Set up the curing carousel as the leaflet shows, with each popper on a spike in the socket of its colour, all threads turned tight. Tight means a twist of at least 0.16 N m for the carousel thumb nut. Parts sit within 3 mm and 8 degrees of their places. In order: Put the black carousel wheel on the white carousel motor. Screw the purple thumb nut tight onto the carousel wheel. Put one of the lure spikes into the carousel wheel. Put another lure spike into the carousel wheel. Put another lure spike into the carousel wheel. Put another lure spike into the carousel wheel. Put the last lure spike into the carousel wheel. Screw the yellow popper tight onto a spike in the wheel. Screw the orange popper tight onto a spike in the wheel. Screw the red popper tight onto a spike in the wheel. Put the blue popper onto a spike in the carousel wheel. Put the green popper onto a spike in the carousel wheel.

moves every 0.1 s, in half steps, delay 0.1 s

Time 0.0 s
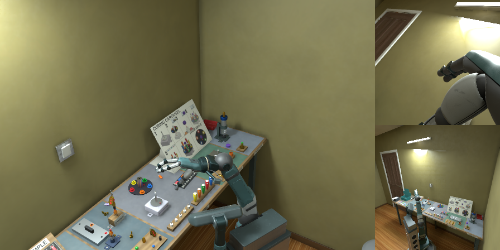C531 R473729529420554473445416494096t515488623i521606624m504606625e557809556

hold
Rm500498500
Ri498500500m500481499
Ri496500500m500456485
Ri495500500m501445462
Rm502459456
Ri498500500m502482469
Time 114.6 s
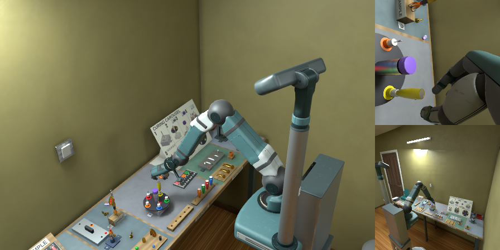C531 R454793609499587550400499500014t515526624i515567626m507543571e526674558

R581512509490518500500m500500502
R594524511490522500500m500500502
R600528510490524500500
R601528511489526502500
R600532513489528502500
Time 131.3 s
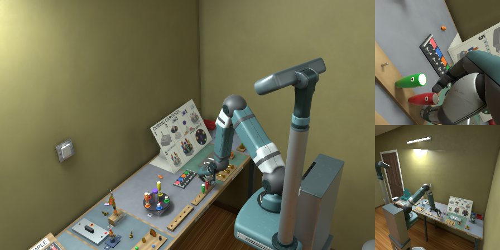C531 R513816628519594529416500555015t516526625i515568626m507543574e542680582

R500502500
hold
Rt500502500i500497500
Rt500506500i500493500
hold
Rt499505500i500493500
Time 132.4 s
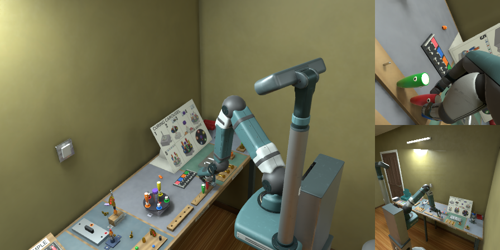C531 R513818628519594529416500555006t515531625i516560626m507544574e541682583

R500488500t501511497i501490497m500500497
R500468500m500500497
R497450498t501510497m500500497
R489440495500498500500
R471436490500492500500m500500497
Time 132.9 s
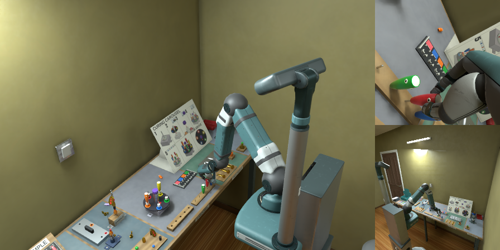C531 R513811628518594529416500555005t515532625i515560626m507544569e543676579

R448436484500488500500
R427444476498484499500
R411456471498480499500m500500497
R402466467500478500500
R397472466500478500500
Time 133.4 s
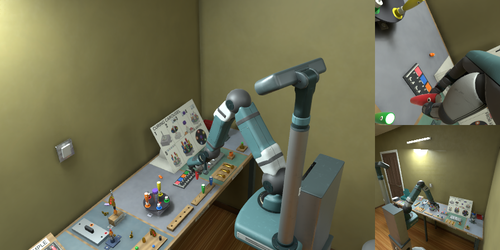C531 R498796623515594531410500544005t515532624i515560626m507544566e543667567

R397474466500480500500m500501498
R398474464499480502500
R397474463499482502500
R397474463499482502500
R397476463500482500500
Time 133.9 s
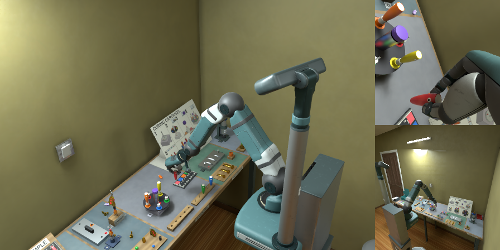C531 R470788615509594533403500526006t515532624i515560626m507545563e535667560

R398478464502482501500
R404490466501486503500
R415502468499488502500
R434522476500490500500
R455540484
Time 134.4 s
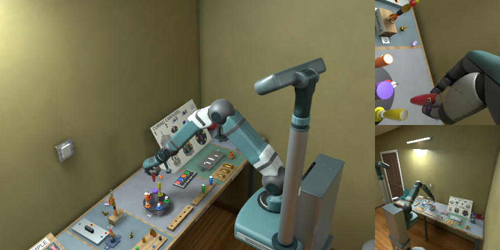C531 R444785606504594534401500511006t515532624i515560626m507545563e525673556

R476546489499496502500
R490542493
R497528498
hold
hold
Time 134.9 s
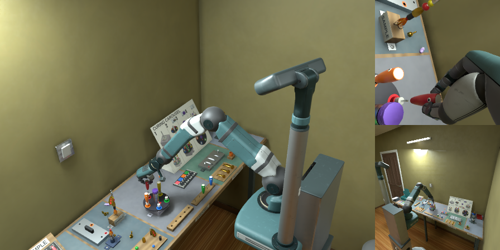C531 R437794604503594534400500508006t515532624i515560626m507545563e518681558

hold
R503502499
R500508500500498500500t501508498i501491498
R499516502t501507498i501492498m500500501
R498520499503498499500t501506499i501493498
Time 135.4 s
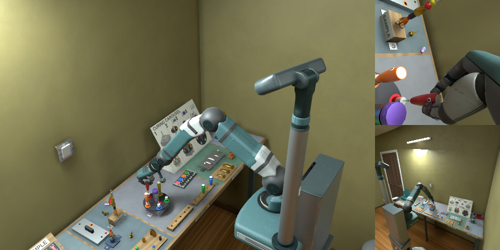C531 R437796604503594534400500508006t515532624i515561626m507545563e518681558

R500520500504496501500m500499502
R501516498512490501500t501505499i501494498m500499502
R502514497517482500500m500499503
R502512494522478500500
R501508496521480502500i501495499
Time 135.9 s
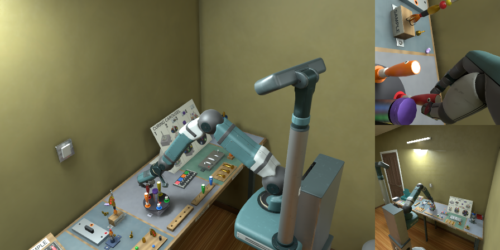C531 R437801604499590544400500497006t516531625i516561626m507544566e516684558

R501504498512488501500m500500501
R500502500m500500501
R500502500500500500500
hold
Rt500505499m499500501
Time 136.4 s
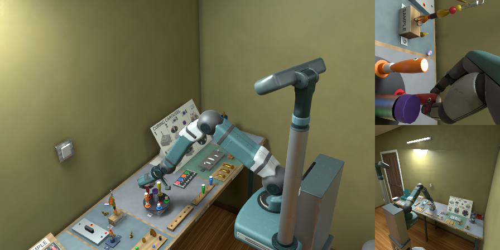C531 R437802604495586550400500490006t516531625i516561626m507544567e515685558

Rt500502499i500497499m500500501
R502498501t500499500i500501500m500500499
Rt500498500i500503500m500500499
R500498500t500496500i500504500
R499498502491508499500t500493500i500508500m500500502
R498498503477522499500t500496500i500506500m500499503
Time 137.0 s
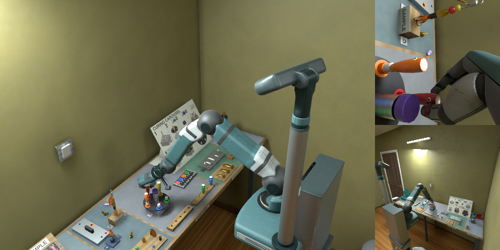C531 R437801604496587549400500491011t516528625i516564626m507544567e516684558

R498498506468532500500m500498504
R498498506467534502500i499500499m500499503
R498498506471536504500m500500502
R501498506471536507500t499500500m500501502
R501500506473538508500
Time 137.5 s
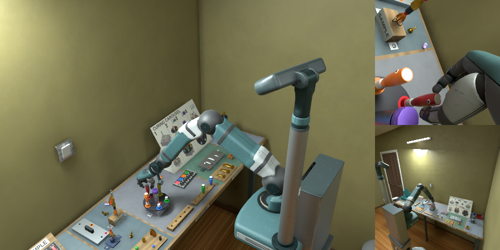C531 R437801604505597526402500518016t516525625i515569625m507542571e516685560

R501500506473538508500m500501502
R501500506473538511500
R502498504477538513500
R504500505477538516500
R504500505479538517500
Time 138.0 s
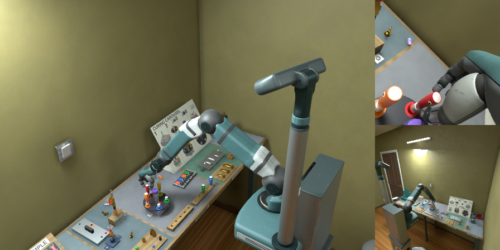C531 R437801604500600500414500552016t515525625i515569625m507543573e517686561

R505502503479538517500
R505500503479538520500
R506502502481536524500
R506502502482536526500
R509504501482536526500
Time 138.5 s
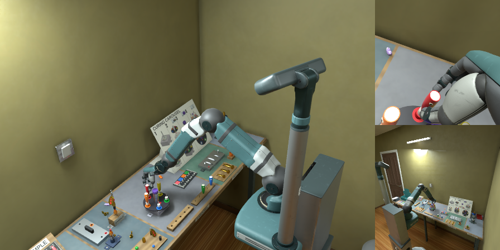C531 R438802604475595483441499581016t515525625i515569625m507543574e518685562

R509504501482534529500
R504502501488524521500
R502500501496510509500
hold
R500500500500500500500
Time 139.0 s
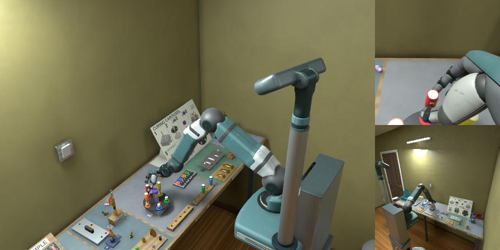C531 R438802605455587480459500591016t515525625i515569625m507543574e518685563

Rt500503500
R500500500t500506500i500496500
Rt500506500
Rt500506500i500495500
Rt500505500i500495500
Rt500505500i500495500
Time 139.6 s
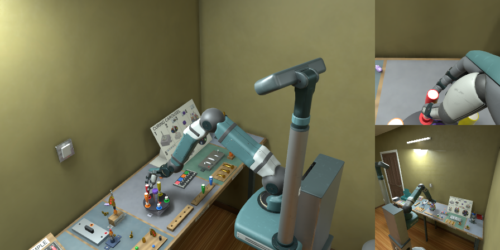C531 R438802605455587480459500591008t515531625i515565625m507543574e518685563

Rt500501500i500499500
Rt500504498i500497499m500500499
Ri501497499m500500497
R500500500505494493500t501506499i501494499
R497498501509484484500m500500497
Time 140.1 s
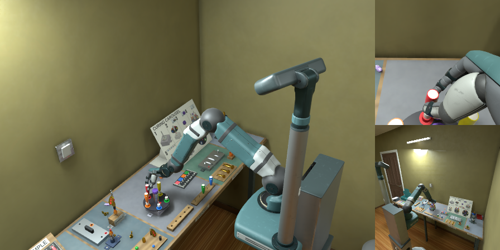C531 R438802605456587480459500591005t515533624i515563626m507543572e518685563

R494498501512478479500
R496498499513474477500m500500498
R496498499512474479500
R496498499514474480500
R497500498514472483500
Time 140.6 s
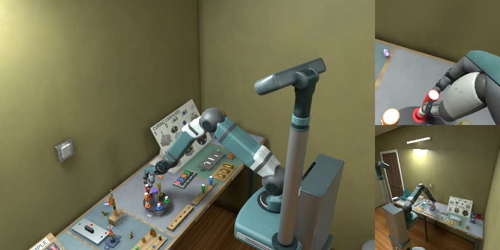C531 R438801605477596483440500580005t516533625i515563626m507544569e518685563

R497500498516472484500
R497500498516472484500
R495500497515472486500
R495500497516472487500
R497500498518472488500
